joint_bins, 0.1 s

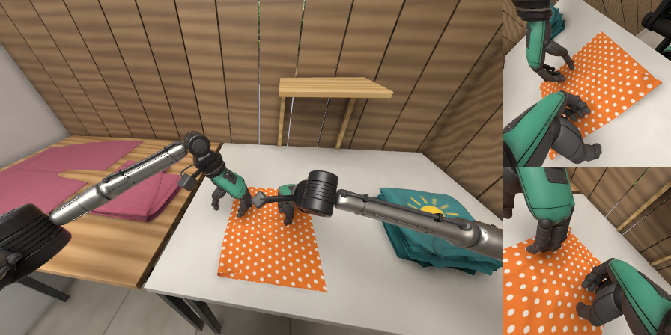R joints 80 39 -80 119 40 -79 67, 484 -25 840, -1 1 -100, 97 23 -1, 27, tips 15 26 124, 21 67 126, 4 68 126, -12 68 122, -28 70 109. L joints 68 47 -56 104 85 -85 -38, 478 140 847, -1 24 -97, -4 97 24, 56, tips 15 -12 125, 21 -82 126, 4 -82 125, -13 -83 122, -28 -85 109. Torso joints 191. Base. Camera 175 14 1250, 78 13 -61, 15 -99 -3

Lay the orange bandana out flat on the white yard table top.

127 128 127 129 126 127 129 72 128 128 128 128 128 128 128 128 128 128 128 128 128 128 128 127 129 128 131 128 129 128 149 128 128 128 128 128 128 128 128 128 128 128 128 128 128 128 128 128 128 128
